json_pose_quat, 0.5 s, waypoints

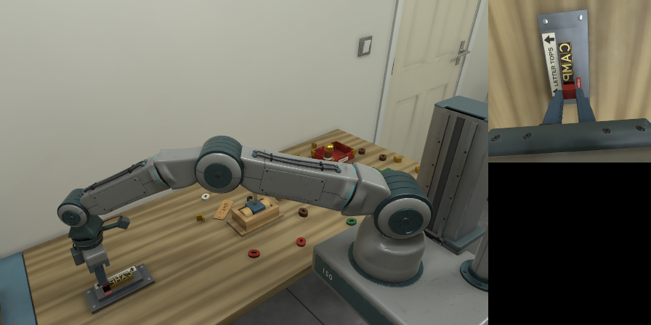R 644 -397 71, 1 0 -100, -7 100 0, 19. Base. Camera 632 358 769, -43 -75 -50, -86 51 -4
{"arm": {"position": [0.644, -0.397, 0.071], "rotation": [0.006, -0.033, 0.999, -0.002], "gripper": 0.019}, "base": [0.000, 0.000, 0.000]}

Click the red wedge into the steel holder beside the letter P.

{"arm": {"position": [0.643, -0.398, 0.053], "rotation": [0.005, -0.038, 0.999, -0.001], "gripper": 0.000}}
